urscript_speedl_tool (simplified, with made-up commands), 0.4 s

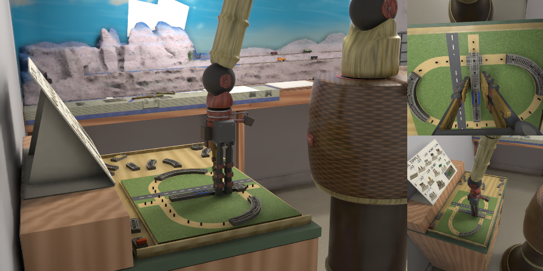R 33 425 1117, 0 100 0, 36 0 -93, 30. Base. Camera 468, -1 25 97, 100 3 0

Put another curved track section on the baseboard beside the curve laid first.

speedl(in_tool([-0.002, -0.003, -0.028, 0.00, 0.00, 0.02]), a=5)
rq_move(197)
set_base([0.000, 0.000, 0.000])
